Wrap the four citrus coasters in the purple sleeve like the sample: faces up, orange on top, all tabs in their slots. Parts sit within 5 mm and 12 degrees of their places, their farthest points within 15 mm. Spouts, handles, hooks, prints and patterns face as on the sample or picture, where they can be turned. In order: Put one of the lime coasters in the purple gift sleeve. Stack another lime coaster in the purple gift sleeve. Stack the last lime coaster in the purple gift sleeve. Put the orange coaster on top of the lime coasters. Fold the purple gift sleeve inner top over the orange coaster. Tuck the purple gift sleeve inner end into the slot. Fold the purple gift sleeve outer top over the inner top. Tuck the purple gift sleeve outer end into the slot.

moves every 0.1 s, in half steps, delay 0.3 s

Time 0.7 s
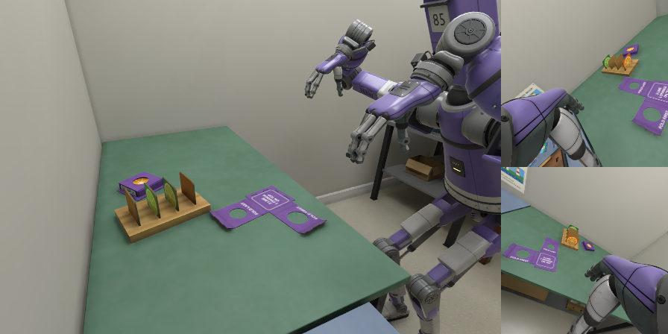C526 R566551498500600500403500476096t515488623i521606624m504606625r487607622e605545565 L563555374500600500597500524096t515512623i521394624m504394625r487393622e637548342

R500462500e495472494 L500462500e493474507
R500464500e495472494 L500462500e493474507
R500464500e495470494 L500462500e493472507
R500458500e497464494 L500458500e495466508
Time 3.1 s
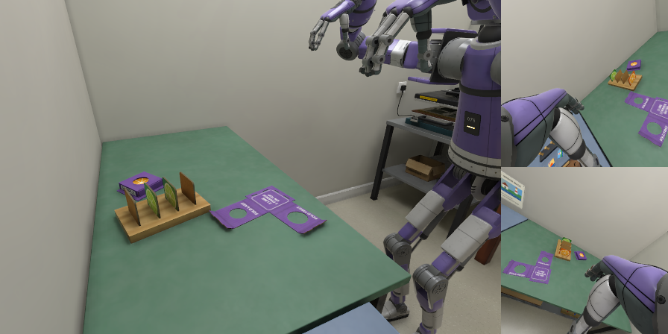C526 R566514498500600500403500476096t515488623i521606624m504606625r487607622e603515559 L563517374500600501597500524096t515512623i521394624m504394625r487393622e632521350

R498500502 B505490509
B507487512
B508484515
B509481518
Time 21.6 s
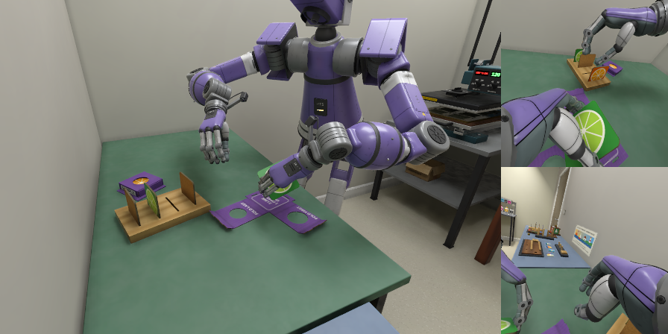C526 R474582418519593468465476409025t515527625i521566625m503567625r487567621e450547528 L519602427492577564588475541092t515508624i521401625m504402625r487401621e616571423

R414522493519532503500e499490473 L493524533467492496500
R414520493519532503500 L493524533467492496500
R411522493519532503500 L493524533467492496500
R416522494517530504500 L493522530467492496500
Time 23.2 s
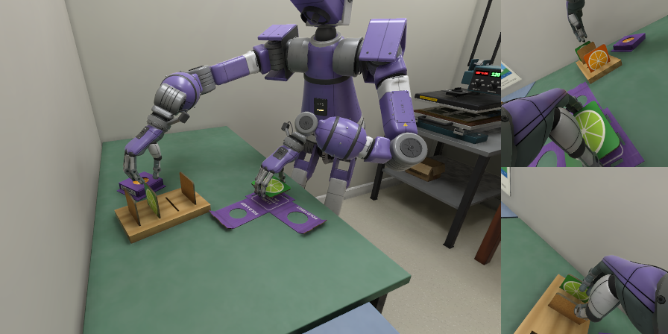C526 R429594416504600495422500438025t515527625i521566625m503567625r487567621e453543509 L515615441494599509579500561092t515509624i521401625m504402625r487401621e610582432

R500538500t500507499i500496500m501496500r500495500 L500526500500502500500
R500530500i500496500 L500518500t500493501i500506501
R500518500t500504500i500495500m500496500r500495500 L500512500t500498500i500502500r500501500
R502510501t500503500i500495500m500496500r500495500 L500506500t500501500i500499500m500499500r500499500
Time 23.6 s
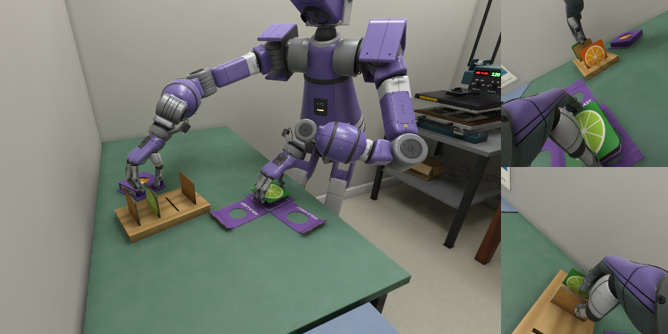C526 R429602416505600495422500438019t515531624i521565625m504565625r487565621e454547509 L515621441494599509580500560092t515509624i521401625m504402625r487401621e611583434

Ri500495500m500496500r500495500 Lt500501500i500498500m500498500r500498500
R500500500t500503500i500495500m500496500r500495500 Lt500502500i500498500m500497500r500497500
Rt500503500i500495500m500496500r500495500 Lt500502499i500498500m500497500r500497500
Rt500503500i500495500m500496500r500495500 Lt500506497i500493498m500492499r500492499
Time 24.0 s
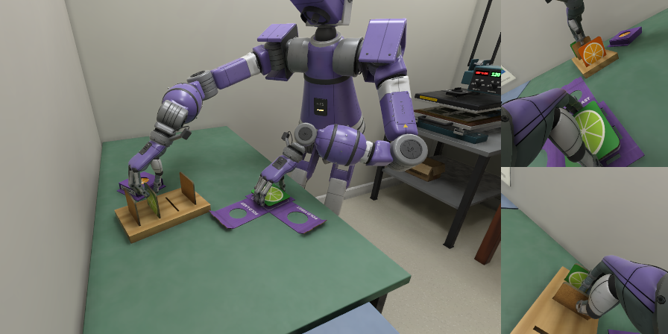C526 R429605416505600495422500438009t515535624i521559625m504560625r487558622e455548509 L515623441494599509580500560095t515510624i521399625m504401625r487400621e612583434

R500494500t500504500i500495500m500496500r500495500 L500494500i500492497m500491498r500492498
R500486500t500499500i500499500m500496500 L500488500t500503499i500494498
R500470500m500496500r501500500 L500478500t500501500i500498499m500497499r500497499
R500454500t500504499i500497499m500501500r501498499 L500470500r500499500
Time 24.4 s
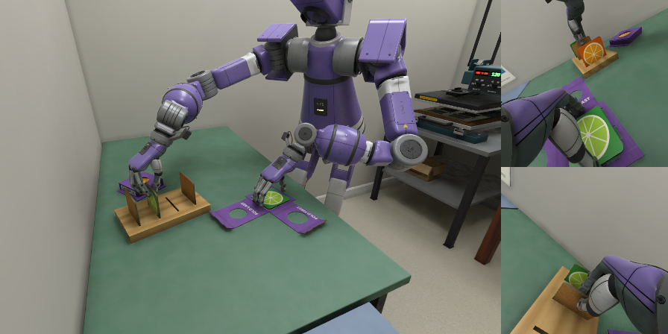C526 R429604416504600495422500438003t515537625i521554626m504555625r487553622e455547509 L515622441494599509580500560096t515515622i521393623m504394625r487393621e612583434

R500430500t501509498i499495499m500500499 L500466500
R503416500t501512497i499493498m500500499 L500466497500502500500
R513416500497496500500t501510497i499493497 L501466490504502501500e500482479
R528428501494490500500i500492497 L504466480509502502500
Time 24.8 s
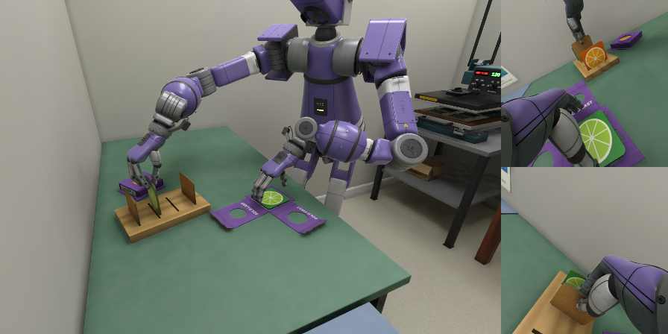C526 R429594416504600495422500438002t515537625i521553626m504554625r488552622e453543510 L515616441494599509580500560096t515516622i521391622m504391624r487390620e611582433

R552454500490482499500 L508464460517504504500
R577476499484474497500 L511458441525506505500
R588496501483470496500r500498499 L513456432529506506500
R594500501481468497500 L511452428530506507500
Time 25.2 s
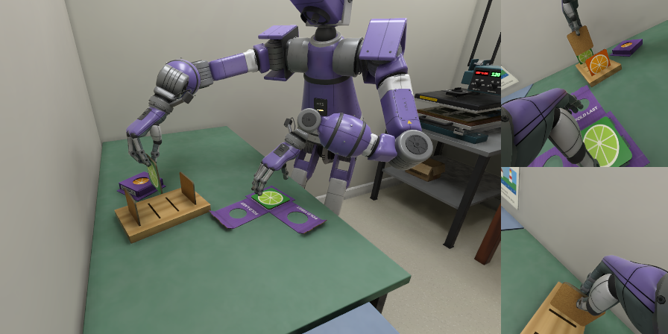C526 R436579416505599490427497432001t515538624i522553626m504554625r488552622e451538513 L516608436492598516582497558096t515516622i521391622m504391624r487390620e613577427

R597504501481468497500 L512452427532506506500
R597504501481468497500 L512454427532506506500
R597504501480466496500 L511454428532506509500
R595502499480466496500 L513454429532506509500
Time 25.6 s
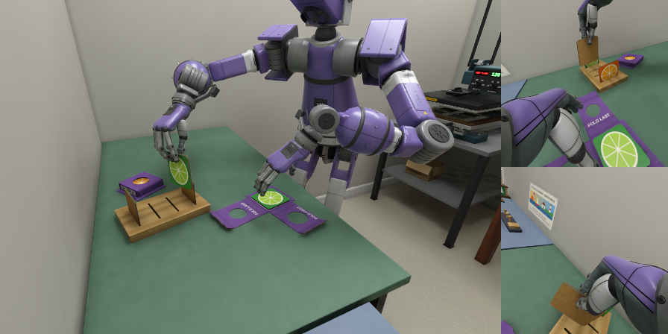C526 R456578415510597478444487418001t515538625i522553626m504554625r488552622e450542520 L519598422489592538585488552096t515516622i521391622m504391624r487390620e618568421

R595502499481466497500 L513454429532506506500
R595504499481468497500 L510456432532506506500
R595504499481468497500 L510464445530506507500
R595504499480466496500 L508474460530506507500
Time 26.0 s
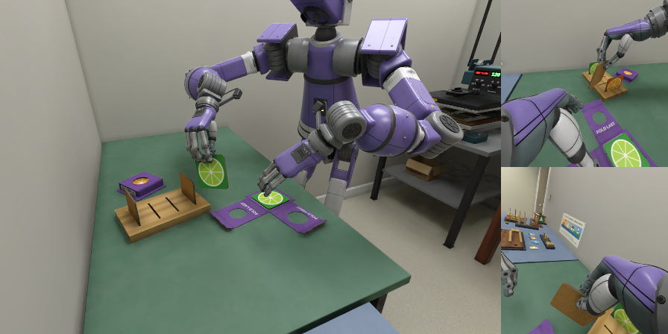C526 R478578415518593468467475409001t515538625i522553626m504554624r488552622e450546524 L521587407487579559588482544096t515516622i521391622m504391624r487390620e616562416

R595504499479466497500 L507488482530506507500
R592504500481468497500 L503498503530506507500
R589502500481470497500 L501506511530506505500
R579502499483472499500 L501508511527506505500
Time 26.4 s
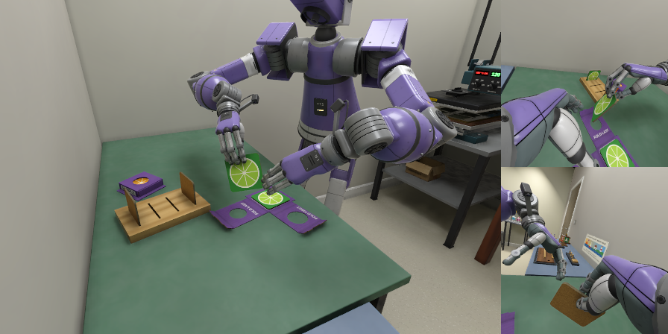C526 R499579414529587460489461408001t515538625i522553626m504554624r488552622e453552523 L523581399486562577591478535096t515516622i521391622m504391624r487390620e610560414

R564502499488478498500 L501508511520504504500
R540500500491486498500 L501504508513502503500
R520500501
hold
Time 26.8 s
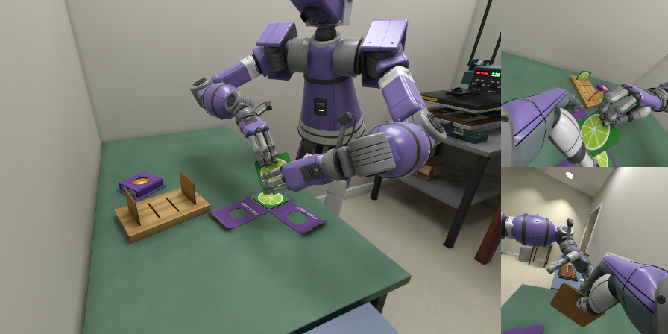C526 R517579414539581457507451413001t515538625i522553626m504554624r488552622e455556519 L523581401487545588593475526096t515516622i521391622m504391624r487390620e606562416

hold
hold
L499506507501502498500
L498510514503502500500
L498518524504504501500
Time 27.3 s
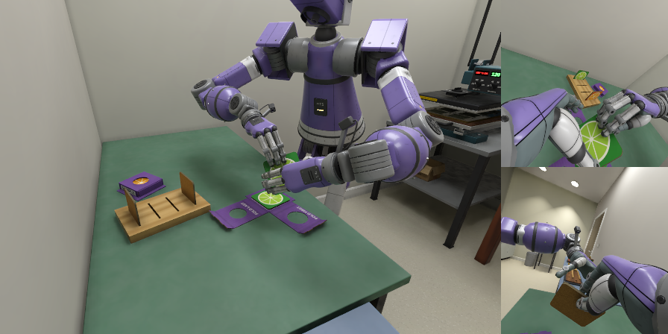C526 R520579414540580456509449415001t515538625i522553626m504554624r488552622e456557519 L523581402487542590594475525096t515516622i521391622m504391624r487390620e605563416

L498522530506504500500
L497522531504504498500
L497520529
L497514521
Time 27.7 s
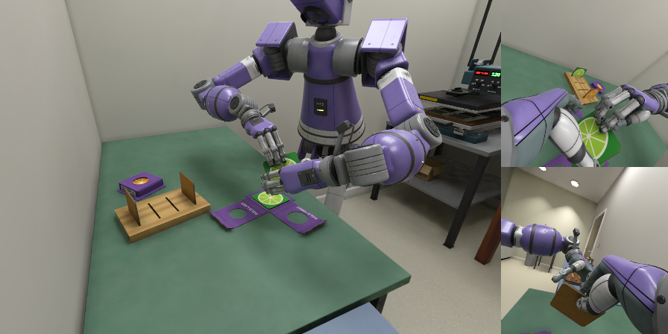C526 R519579414540580456509449415001t515538625i522553626m504554624r488552622e456557519 L523585407490540591594474522096t515516622i521391622m504391624r487390620e606565418

L500508513
L500502506
L500502503502502501500
hold
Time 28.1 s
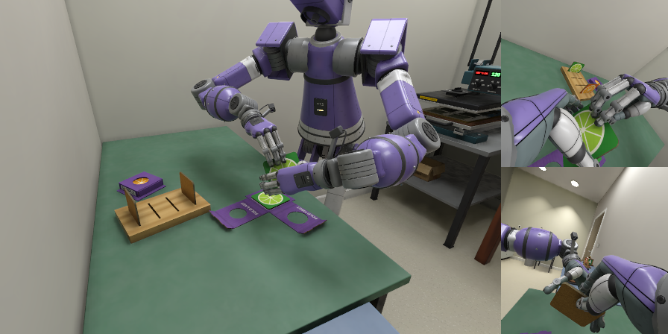C526 R519579414540580456509449415001t515538625i522553626m504554624r488552622e456557519 L523588412491539592594474521096t515516622i521391622m504391624r487390620e607568419

L498500499500500500500t500496501i500501501m500503501r500502501
Lt500491503i500506503m500508502r500508502
L500500500t500489503i500511503m500512502r500512502
Rt500509497i498492497m500499500 Lt500499500i500501500m500499500r500504501
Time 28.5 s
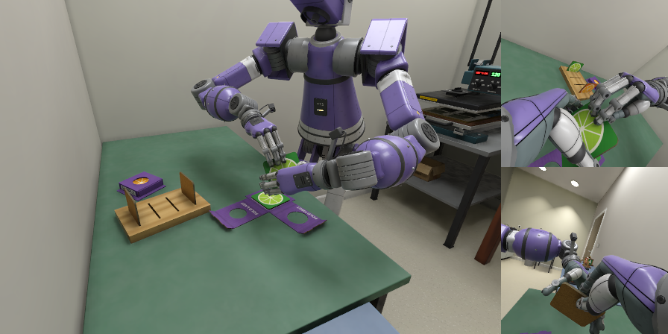C526 R519579414540580456509449415001t515538625i522553626m504554624r488552622e456557519 L523588412491539592594474520096t515515622i521391622m504391624r487390620e607568420

Lt500497501i500501500m500498500r500501500
Lt500496502i500501501
Lt500493502i500505502m500502500r500502500
Lt500490502i500508502m500507500r500506500
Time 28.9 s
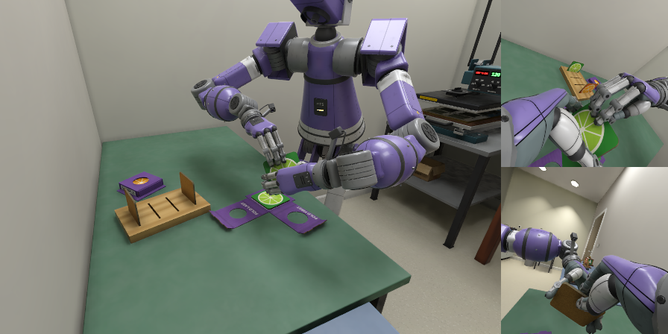C526 R519579414540580456509449415000t515537624i521553626m504553625r488552622e456557519 L523588412491539592594474520096t515509624i521395624m504396625r487398622e607568420

Lr500501500
Lr500501500
Li500506502m500501501r500501500
hold
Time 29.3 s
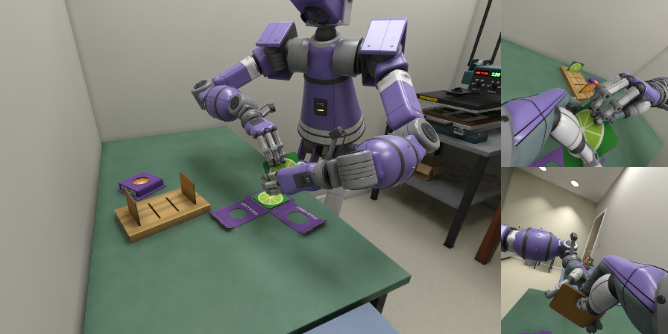C526 R519579414540580456509449415001t514537625i520552626m504553625r487552622e456557519 L523588412491539592594474520094t516508623i521397625m504401625r487399621e607568420

hold
hold
R500502500t500507498i500495498r500499500 L500502503
R500504500t500503500i500498500 L499504504
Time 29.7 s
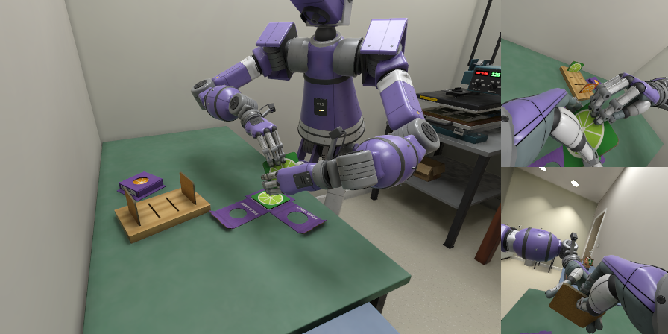C526 R519579414540580456509449415001t514537625i520552626m504553625r487552622e456557519 L523588412491539592594474520095t515508624i521396625m504400626r487399621e607568420

R500506503t500499500i500501500m500501500r500501500 L498506506
R498506506t500499500i500501500m500502500r500502500 L499506507
R497502510t500499499i500502499m500503500r500503500 L499506507i500508502r501503501
R492494512t500499499i500507501m500503500r500503500 L498506506
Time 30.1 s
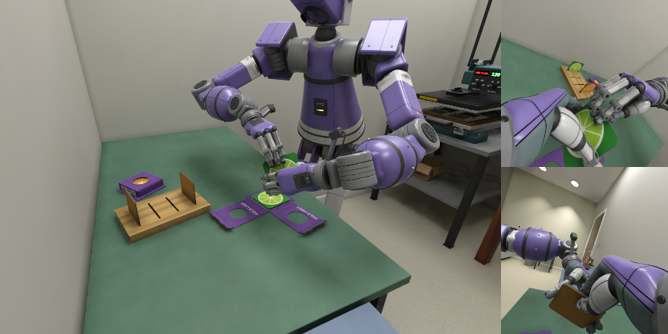C526 R519580415540580456509449415002t514536625i520553626m504553625r487552622e456558519 L523589412491539592594474520094t515507624i521396625m504400626r487398621e607569420

R486476517t500496499i500511500m500506500r500507500 L499506504
R479464522t501491499i500519498m500510500r500512500 L500504503498500499500
R462468517504506501500t501492500i501515500m500509501r500509500 L499506507491498498500
R444480510508514499500t501497500i501507499r500507500 L497510513487496497500
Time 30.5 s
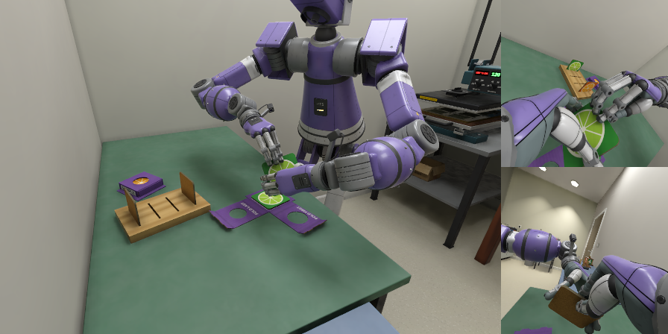C526 R518578418540580456509449415008t514533624i520555627m504557625r487556622e454556522 L522590414491539592594474520094t516507624i521396625m504400626r488399622e607570421

R426498500513522498500 L496514520478494495500
R411514490516526500500e490476515 L495518527471492494500
R402520485518530500500e491478508 L493520530468492494500e536498504
R401520484518532500500e493484505 L494522532471492494500t498490502m500502499r500502500
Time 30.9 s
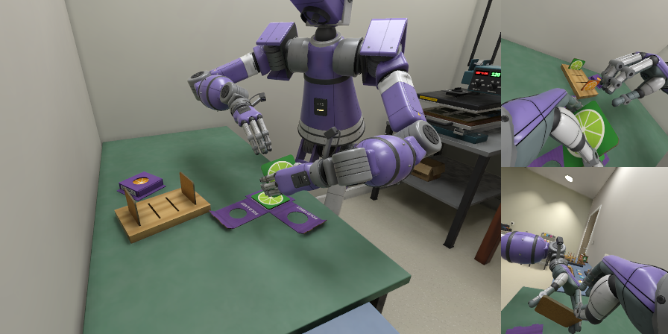C526 R506574420536583457500454411025t515526624i521567625m504566625r487566622e451549528 L522593416490548587593474525094t516507624i521396625m504400626r488399622e611570421

R401522484517532499500 L494522532470492493500
R402522485517530499500 L494522532470492493500
R401520484518530500500 L493522530468492494500
R404520484517530501500 L493522530468494494500
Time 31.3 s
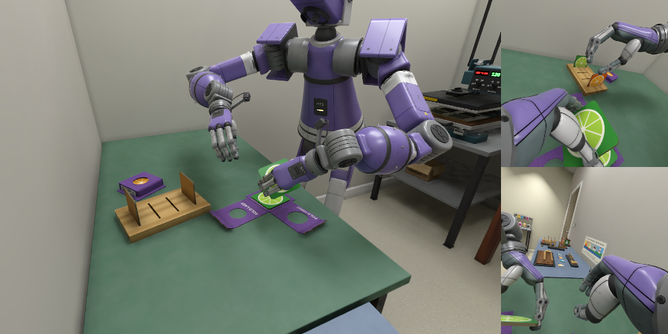C526 R484579417528588461479466408024t515527624i521566625m504566625r487567622e449546529 L520598423488568572590476537094t515507624i521396625m504400625r487398621e618570422

R404522484517530501500 L494522532471494494500
R401522484518532500500 L494522532471492494500t500490502r500504501
R399524485518532500500 L493524533468492494500
R404522484516530500500 L491524532468492494500
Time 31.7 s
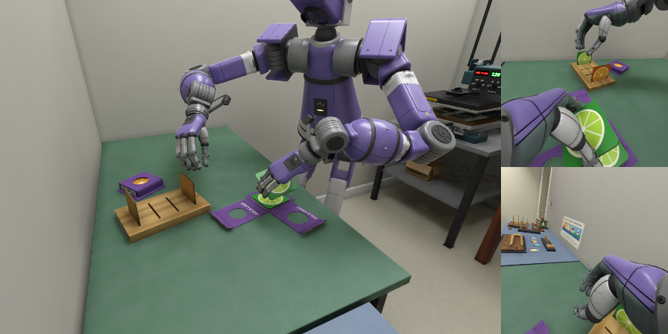C526 R458584413519593469455481413024t515527624i521566625m504566625r487567622e449544525 L519604430488585551586483548094t515507624i521396625m504400625r487398621e619571424

R401522484517532501500 L491524532467492493500
R404520484517530501500 L493522530470492493500
R404520484517530501500 L493522530471494494500
R414520484516528500500 L492522528473494495500
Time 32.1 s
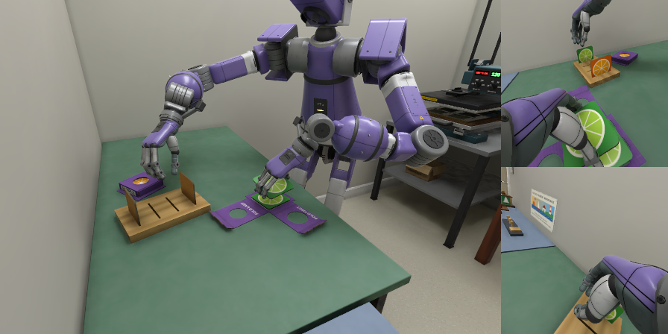C526 R439589410514596477438491422024t515527624i521566625m504566625r487567622e451543516 L517609435490594531582490556094t516507624i521396625m504400625r487399621e617576427

R434516488513522500500 L495518522478494495500
R457510492507514501500 L497510513485496496500
R480504496503506503500 L499504507
hold
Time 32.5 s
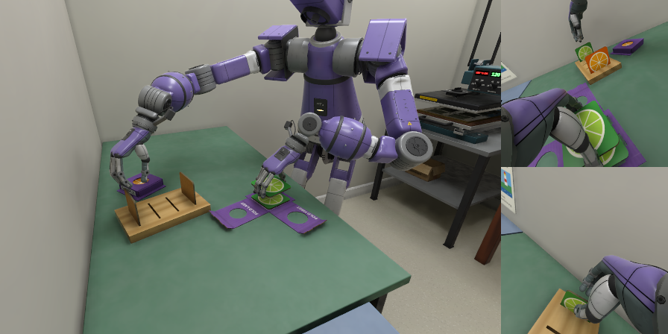C526 R421593408512598486423500436024t515527624i521566625m504566625r487567622e455541503 L516614440493599512579499561092t515506624i521397625m504401625r487400622e611581432

R500500500
hold
R500502500
R500510500 L500508500
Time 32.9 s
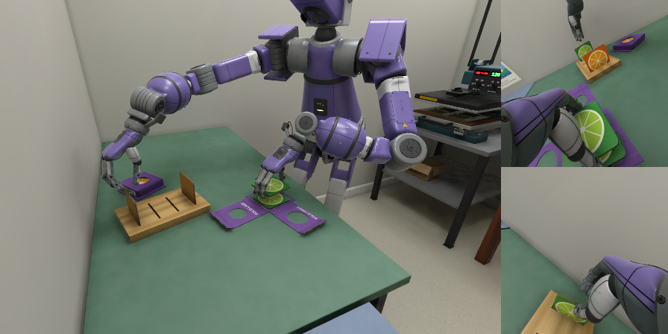C526 R418594407510599487422500438024t515527624i521566625m504566625r487567622e456541500 L516615441494599509579499562091t515506624i521397625m504401625r487400622e610582432

R500522500 L500516500499502502500
R501534498 L500526500
R501538498t500503500i500499500m500497500r500497500 L498530499
R500536500t500505500i500496500m500495500r500495500 L498526499
R499530502m500495499r500495500 L500518500t500494501i500504501r500502500
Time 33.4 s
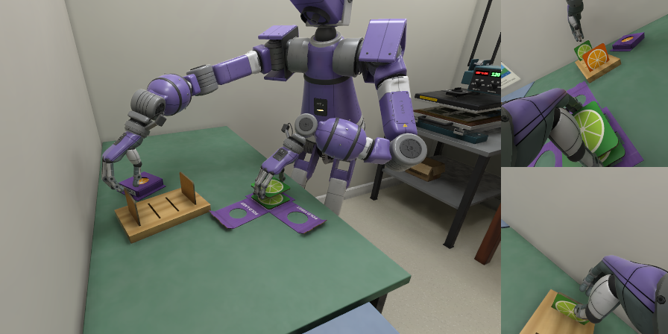C526 R418598407510599487422500438024t515527624i521566625m504566625r487567622e457543500 L516618441493599508579500561091t515506624i521397625m504401625r487400622e611583433

R500518500t500504500i500496500m500494499r500494500 L500512500t500498500i500501500m500501500r500501500
R498508499t499504500i500496500m500495500r500494500 L500504500t500501500i500499500m500499500r500499500e500496494
R500504500i500496500r500494500 Lt500501500i500498500m500498500r500498500
R500502500t500504500i500496500m500496500r500494500 L500500500t500502500i500498500m500497500r500497500
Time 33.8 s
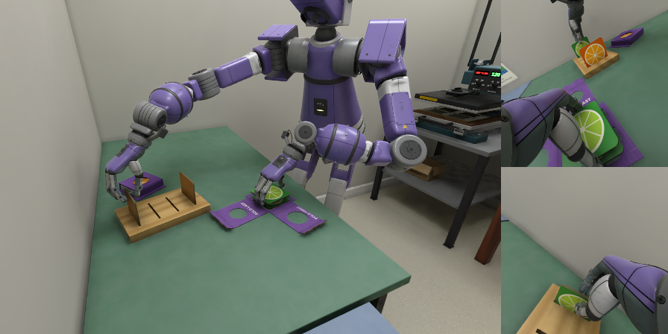C526 R418604407510599487422500438016t516531624i521563625m504561625r487562622e459545499 L515622441493599508579500561092t515506624i521397625m504401625r487400621e612584435

Rt500504500i500496500m500495500r500494500 L500500500i500499500m500497500r500497500
Rt500504500i500496500m500495500 Lt500505499i500496498m500493500r500494500
R501496498t500504500i500496500m500495500 L500496500t500507497i500495497m500492498r500493499
R500490500t500499500i500496500m499500500r500499499 L500490500i500496498m500494499
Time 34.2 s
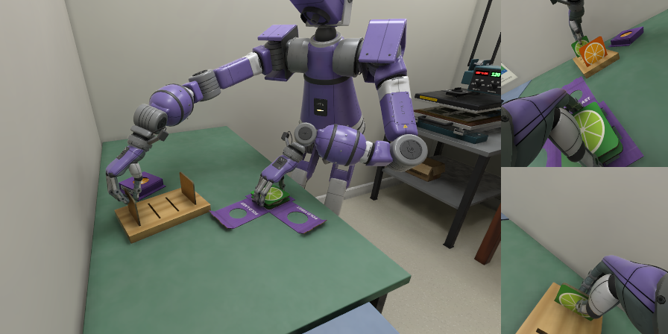C526 R418605407510599487422500438007t515536624i521558625m504556625r487555622e459546498 L515623441493599508579500561096t515509624i521395624m504399625r487397621e612583434

R500478500i500496500 L500482500i500497498
R500462500t500505499i500500499m500498499r500498499 L500474500
R500440500t501510498i500498499m501496499 L500470500
R500424500t501512497i499497499m501496499 L500468500
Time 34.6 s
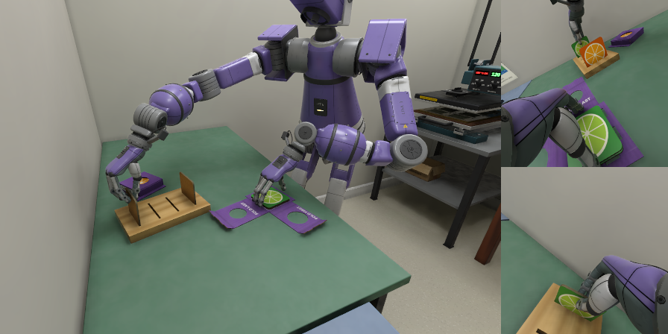C526 R418604407510599487422500438003t515535625i521554625m504553626r487553622e458545499 L515621441493599508579500561096t515516621i521394624m504391624r487390621e611583433

R503418503501500498500i499495498m500496498r501499500 L499470502498502499500
R510418506503500497500i499493497m500495498 L497470503497506500500
R522440514507500495500 L494472508492514501500
R536466520511500491500i500494498 L491472511487522502500
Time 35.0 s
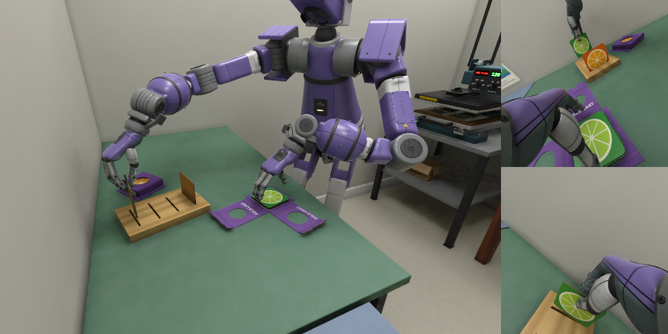C526 R418587407511599487422500438000t515538625i521554626m504552626r487551621e455538501 L515614441494599508580500560096t515516621i520395624m504390624r487390621e610582432

R545488525512498489500t500509497m500496498 L490474515483526504500t502500500
R549500529513498488500 L489474517482530503500
R551506530514498486500 L487474518482532503500
R552506528514498486500 L486472517480532504500t498500500e491478479
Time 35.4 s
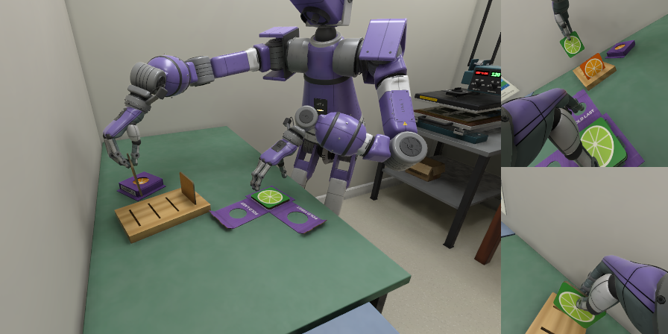C526 R425578412516599493422508438000t515538625i521554625m504552626r488551621e453534504 L513608443492600500588507548096t516515621i520395624m504390624r487390621e608579429

R552506528514500486500 L489474517480530504500t498500500
R552506531514500486500 L489474517480532504500
R551506530516498487500 L487474518483532504500
R553504530516498487500 L487472518482530503500
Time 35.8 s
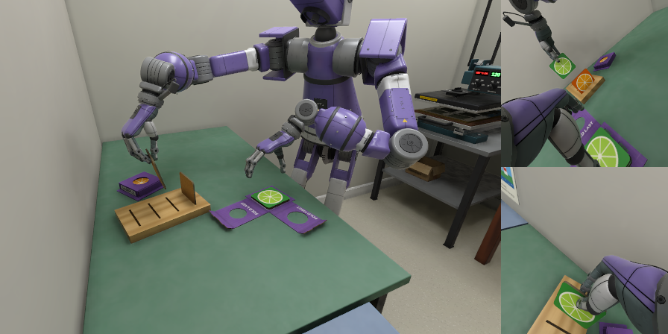C526 R436579418524597503424521439000t515538625i521554625m503551626r488550621e452534507 L511602446489599489595514527096t516515621i520395624m504390624r487390621e606575425

R552504528513498488500 L489474517480530504500
R551506530513498488500 L489474517480532504500
R551504530514500486500 L487474515483530504500
R552504528514500486500 L487474515483530504500
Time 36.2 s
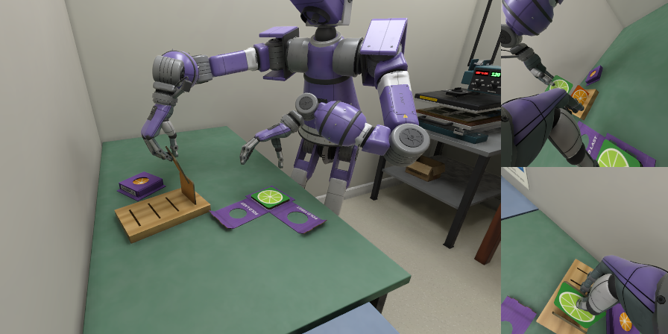C526 R448580425533593514427535441000t515538625i521554625m503551626r488550621e451534509 L508596450482596478598519501096t515515621i520395624m504390624r487390621e603571422

R552506528514498486500 L487476515480532504500
R552506528514498486500 L487478512480532504500e487468478
R551506530513498488500 L484482510482530503500e486466480
R551506530515498489500 L481486507482530503500
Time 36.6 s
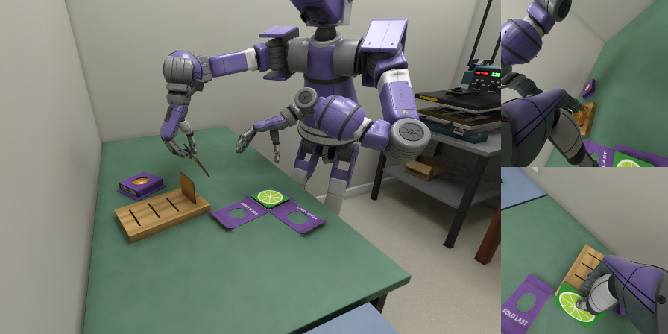C526 R461582433543587524432549445000t515538625i521554625m503551626r488550621e451535510 L504590453471590469594520471096t515515621i520395624m504390624r487390621e601566418

R552504528516500487500 L478488507480532504500
R552506528514500486500 L478490507483530504500
R549506529513498488500 L478488505483530504500
R543506526512498489500 L480490504483526504500
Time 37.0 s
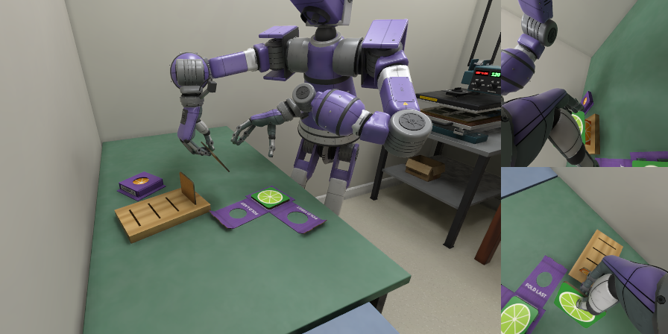C526 R471582439549581533437559450000t515538625i521554625m503551626r488550621e451536510 L500586455462585464585517450096t515515621i520395624m504390624r487390621e598560415

R534504519511500491500 L486492504487520502500
R524502512505500494500 L490494502493514502500
R510500506503500497500
Rt499509497i500495498 L499500502500502500500
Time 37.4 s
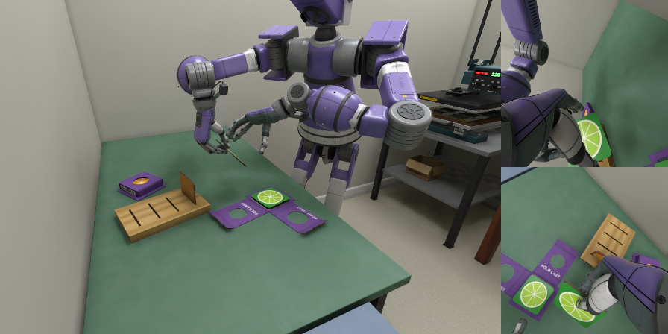C526 R482583445556572540443569456000t515538625i521554625m503551626r488550621e452538510 L496584456452579463572512432096t515515621i520395624m504390624r487390621e595554412

hold
hold
L497506495502502501500
L494512492505506504500
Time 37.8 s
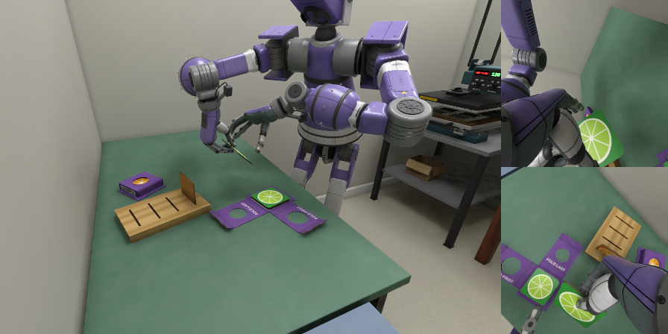C526 R484583446558570542444571457000t515538625i521554625m503551626r488550621e452539510 L495583456449578463568511428096t515515621i520395624m504390624r487390621e594553412

L490518487509512505500
L486524483510512506500
L485522484508510506500
L486518488505506504500t500498501i501503501m500504501r500505501
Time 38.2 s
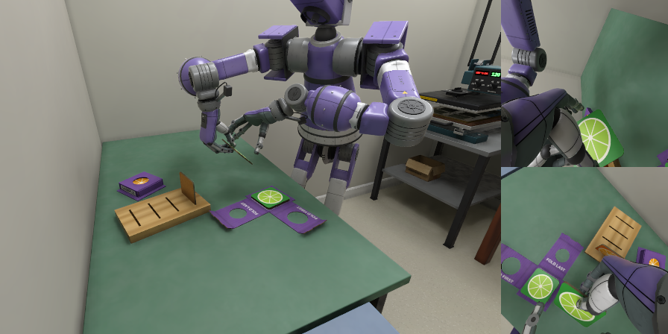C526 R484583446558570542444571457000t515538625i521554625m503551626r488551621e452539510 L493586455446578469565515425096t515515621i520395624m504390624r487390621e596552411

L489514491t500493503i501506501m500509501r500507501
L493510496t500489503i500505501m500512501r500509501
Lt500499500i500498499m500499500
Ri499496499m501495497r500499499 Lt500498500i500499500m500496500
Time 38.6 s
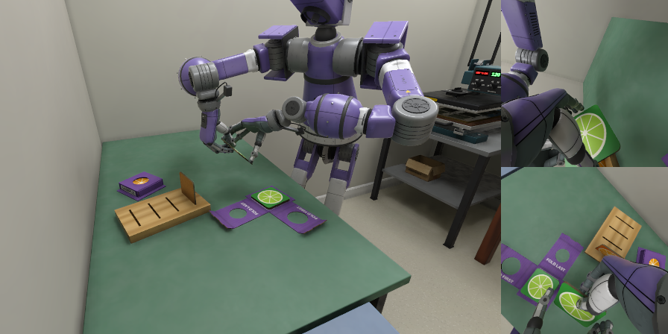C526 R484583446558570542444571457000t515538625i521554625m503552626r488551622e452539510 L490590452442578475560520423096t515514622i521398625m504392624r487392621e597552411

Lt500496501i500501500
Li500501500
Lt500490503i500508500m500506500r500505500
Lr500507500
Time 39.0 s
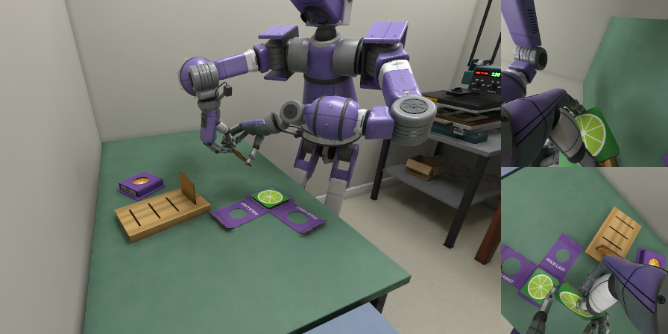C526 R484583446558570542444571457000t515537625i521553625m504552626r488551621e452539510 L489590452442578475560520423096t515510623i521400626m504395625r487399622e597552411

Lr500502500
Lt499491502m500503501r500502500
hold
Li499507501
